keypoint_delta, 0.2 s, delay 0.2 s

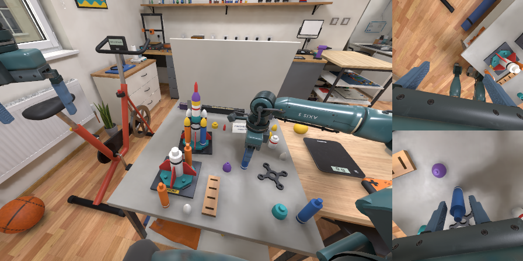R 195 413 389, 0 100 0, 33 0 94, 46. L -346 172 284, 0 100 0, 95 0 30, 110. Base. Camera 495, 0 62 79, 100 0 0

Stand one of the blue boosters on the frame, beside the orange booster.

R500500500514500540486500460 B500500500
